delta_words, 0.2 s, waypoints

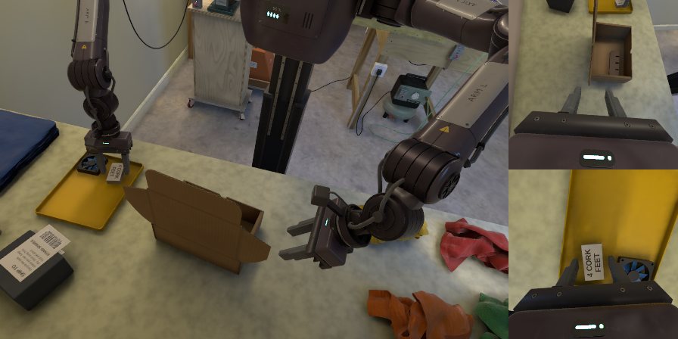R -329 714 601, 2 98 -21, -100 0 -6, 56. L 134 518 287, -54 82 20, 35 0 94, 45. Base. Camera 741, 9 74 67, 99 -12 0

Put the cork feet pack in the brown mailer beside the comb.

R down 9 tipaway 0 L away 1 tipaway 0 B500501500
